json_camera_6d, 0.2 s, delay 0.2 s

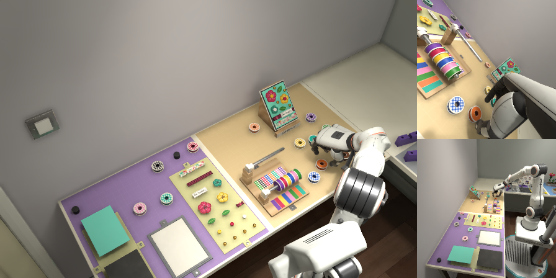R 451 70 1607, 10 49 87, -70 -59 41, 32, tips 21 29 176, 22 104 178, 9 62 105, -14 57 94, -30 56 84. Base. Camera 2147, 0 -64 -77
{"arm": {"position": [0.451, 0.070, 1.607], "rotation": [-0.710, 0.644, -0.285, -0.698, -0.587, 0.410], "gripper": 0.032, "thumb": [0.021, 0.029, 0.176], "index": [0.022, 0.104, 0.178], "middle": [0.009, 0.062, 0.105], "ring": [-0.014, 0.057, 0.094], "little": [-0.030, 0.056, 0.084]}, "base": [0.000, 0.000, 0.000]}

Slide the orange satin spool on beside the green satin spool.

{"arm": {"position": [0.453, 0.071, 1.614], "rotation": [-0.633, 0.772, -0.053, -0.706, -0.549, 0.448], "gripper": 0.032, "thumb": [0.022, 0.029, 0.176], "index": [0.021, 0.104, 0.178], "middle": [0.009, 0.062, 0.105], "ring": [-0.014, 0.057, 0.094], "little": [-0.030, 0.056, 0.084]}, "base": [0.000, 0.000, 0.000]}
